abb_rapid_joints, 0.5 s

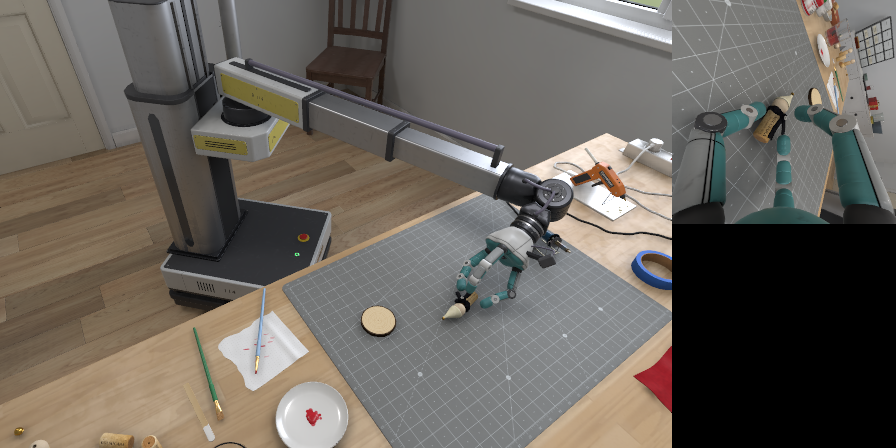R joints 26 240 240 -61 -101 155, 744 -572 796, -54 -69 -48, -83 34 45, 41, tips 0 -32 147, 19 11 147, -27 15 147. Torso joints 434. Camera 582 -1155 1437, -15 74 -66, 98 21 2
MoveAbsJ [25.9,239.6,239.6,-60.7,-100.6,155.4], vmax, fine, tool0;
g_MoveTo 40.8;
Set_thumb [0.0,-32.2,147.3];
Set_index [19.5,11.3,147.4];
Set_middle [-26.6,14.8,147.0];
Set_torso [434.3];

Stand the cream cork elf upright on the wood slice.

MoveAbsJ [26.0,169.0,169.0,-68.6,-67.3,141.2], vmax, fine, tool0;
g_MoveTo 37.7;
Set_thumb [0.0,-30.7,146.8];
Set_index [17.1,9.9,146.8];
Set_middle [-26.5,14.7,147.1];
